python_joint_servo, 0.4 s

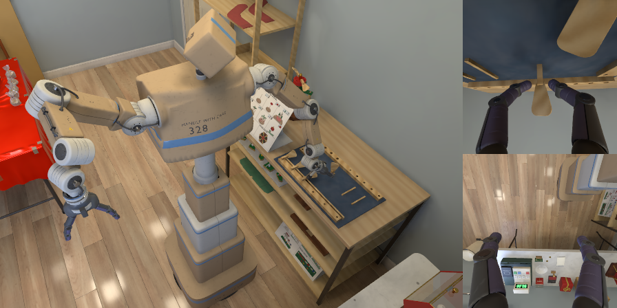R joints -7 132 1 104 -71 38 23, 287 -521 525, 0 0 -100, 0 100 0, 126, tips 0 -74 146, 0 74 147. L joints 20 49 -73 60 -28 -60 81, 224 630 66, 0 72 -70, -100 1 0, 28, tips 0 22 146, 0 -22 146. Torso joints 746. Base. Camera 968 -446 1417, -59 36 -72, 51 86 2
right.servo_j([-0.116, 2.298, 0.018, 1.808, -1.241, 0.667, 0.403])
right.gripper.move(0.126)
right.move_thumb(0.000, -0.074, 0.146)
right.move_index(0.000, 0.074, 0.147)
left.servo_j([0.353, 0.856, -1.267, 1.045, -0.483, -1.044, 1.419])
left.gripper.move(0.028)
left.move_thumb(0.000, 0.022, 0.146)
left.move_index(0.000, -0.022, 0.146)
torso.move(0.746)
base.move(0.000, 0.000, 0.000)

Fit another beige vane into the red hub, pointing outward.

left.servo_j([0.355, 0.847, -1.276, 1.022, -0.466, -1.028, 1.408])
left.gripper.move(0.021)
left.move_thumb(0.000, 0.018, 0.145)
left.move_index(0.000, -0.016, 0.145)
